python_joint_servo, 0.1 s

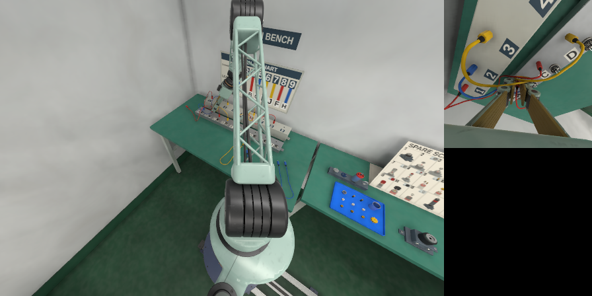R joints 57 62 79 42 45 -118, 676 -690 877, 41 24 -88, -50 86 0, 12. Torso joints 224. Base. Camera 23 147 1648, 36 -52 -78, -82 -57 0
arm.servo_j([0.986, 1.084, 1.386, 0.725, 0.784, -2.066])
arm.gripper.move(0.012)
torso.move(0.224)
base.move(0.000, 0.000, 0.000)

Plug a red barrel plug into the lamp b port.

arm.servo_j([0.977, 1.087, 1.377, 0.725, 0.778, -2.051])
arm.gripper.move(0.000)
